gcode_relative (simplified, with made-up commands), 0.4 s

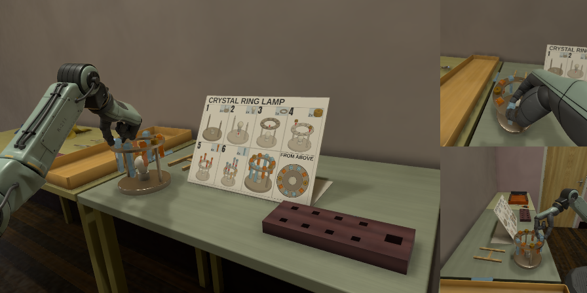R 593 381 168, -7 52 -85, 100 9 -3, 5, tips 20 39 148, 21 73 150, 8 54 75, -13 52 67. Base. Camera 297 -530 397, 56 77 -29, 79 -61 -9

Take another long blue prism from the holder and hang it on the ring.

G91 G1 X0.1 Y0.2 Z-11.3 A0.0 B0.0 C0.0 S6.7
M100 (thumb) -0.7 -7.6 2.1
M100 (index) -1.0 8.0 2.0
